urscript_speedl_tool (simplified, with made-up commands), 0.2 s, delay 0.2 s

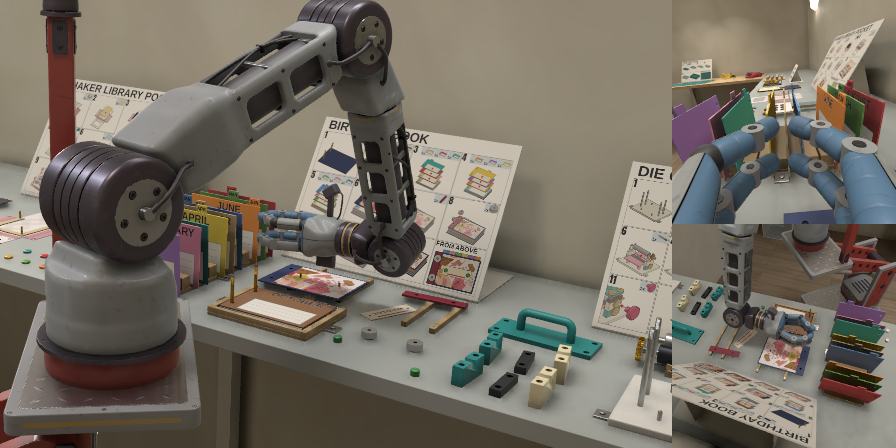R -92 446 1556, -87 5 49, 49 7 87, 7, tips 18 -11 147, 18 12 147, -18 11 146, -18 -12 146. Base. Camera 557, 2 27 96, 100 -6 0

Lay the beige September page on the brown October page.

speedl(in_tool([0.000, 0.000, 0.000, 0.00, 0.00, 0.00]), a=5)
rq_move(241)
set_thumb([0.000, 0.000, 0.000])
set_index([0.000, 0.000, 0.000])
set_middle([0.000, 0.000, 0.000])
set_ring([0.000, 0.000, 0.000])
set_base([0.000, 0.000, 0.00])
